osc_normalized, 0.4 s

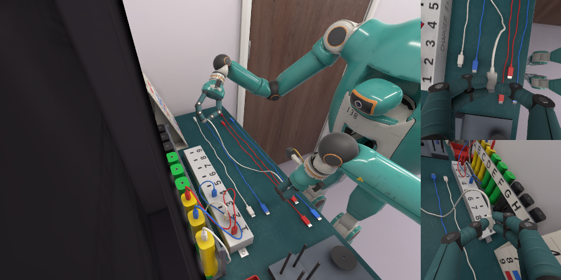R 527 -347 181, 63 52 -58, 77 -47 42, 4, tips 0 -12 144, 12 10 146, -12 10 146. L 443 19 102, 2 -30 -95, -100 2 -3, 9, tips 0 15 129, 12 -13 131, -12 -11 131. Base. Camera 808 253 633, -34 -68 -65, -88 47 -4

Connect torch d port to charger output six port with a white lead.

[0.297, 0.459, 0.153, 0.382, -0.031, -0.119, 1.00, 0.000, 0.000, 0.000, 0.000, 0.000, 0.000, 0.000, 0.000, 0.000, 0.066, 0.037, 0.127, -0.224, -0.016, 0.039, 1.00, 0.000, -0.007, -0.012, 0.000, -0.006, 0.001, 0.000, -0.006, -0.002, 0.000, 0.000, 0.000]
